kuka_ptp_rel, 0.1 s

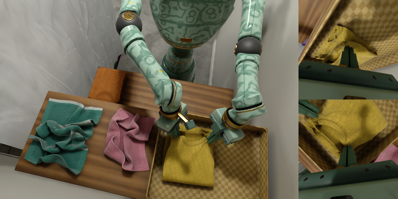R joints 96 3 -94 41 -109 79 -44, 659 -32 471, 35 22 -91, 83 -53 19, 2. L joints 74 -5 -13 43 60 -114 -12, 666 96 470, 32 -27 -91, 88 44 18, 2. Torso joints 526. Base. Camera 825 -92 1202, -37 -7 -93, -11 99 -3

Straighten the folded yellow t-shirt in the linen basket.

R: PTP_REL {A1 0.18, A2 0.82, A3 -0.09, A4 1.85, A5 -0.28, A6 -0.05, A7 1.13}
R: GRIP(0.0)
L: PTP_REL {A1 -0.67, A2 0.01, A3 0.29, A4 1.66, A5 0.47, A6 -1.45, A7 1.02}
L: GRIP(0.0)
